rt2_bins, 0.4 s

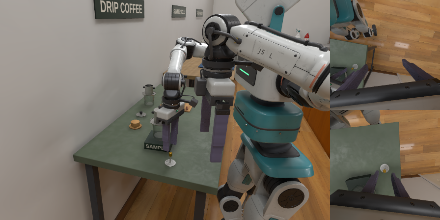R 424 69 92, 0 -1 -100, 54 84 0, 46. L 339 345 278, 0 0 -100, 0 100 0, 128. Base. Camera 462 821 564, -2 -92 -40, -100 1 2

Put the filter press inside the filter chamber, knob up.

0 126 128 109 130 129 128 163 128 128 128 128 128 128 0 128 128 128
